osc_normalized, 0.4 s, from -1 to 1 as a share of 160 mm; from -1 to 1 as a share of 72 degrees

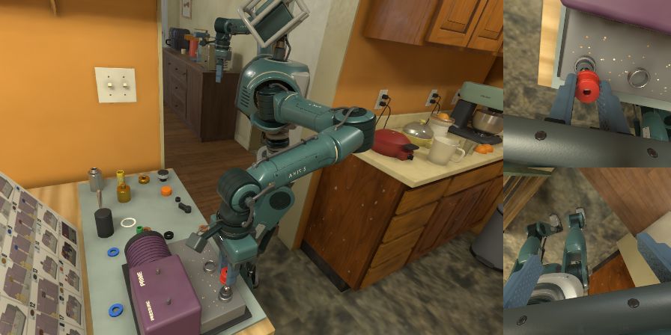R 251 -244 346, 0 0 -100, 0 -100 0, 110. L 140 663 131, 0 0 -100, 50 -87 0, 25. Base. Camera 157 1067 604, -8 -88 -47, -99 1 13

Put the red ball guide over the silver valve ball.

[0.000, 0.000, 0.000, 0.000, 0.000, 0.000, -1.00, -0.007, 0.008, -0.021, 0.000, 0.000, 0.000, 0.62, 0.000, 0.000, 0.000]
